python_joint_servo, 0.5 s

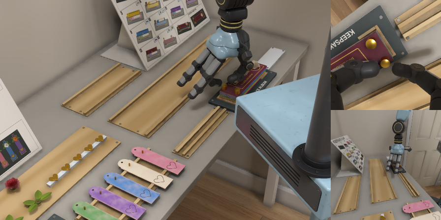R joints -9 28 -1 139 11 13 -89, 474 75 55, 0 4 -100, 4 100 4, 18, tips 0 -22 158, 30 115 165, 0 19 161, -30 122 159. Torso joints 516. Camera -551 719 853, 73 -33 -60, -41 -91 -1
arm.servo_j([-0.165, 0.491, -0.012, 2.424, 0.186, 0.226, -1.556])
arm.gripper.move(0.018)
arm.move_thumb(0.000, -0.022, 0.158)
arm.move_index(0.030, 0.115, 0.165)
arm.move_middle(0.000, 0.019, 0.161)
arm.move_ring(-0.030, 0.122, 0.159)
torso.move(0.516)

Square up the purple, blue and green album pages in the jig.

arm.servo_j([-0.287, 0.329, -0.192, 2.436, 0.224, 0.384, -1.351])
arm.gripper.move(0.048)
arm.move_thumb(0.000, -0.038, 0.161)
arm.move_index(0.030, 0.121, 0.160)
arm.move_middle(0.000, 0.036, 0.163)
arm.move_ring(-0.030, 0.125, 0.158)
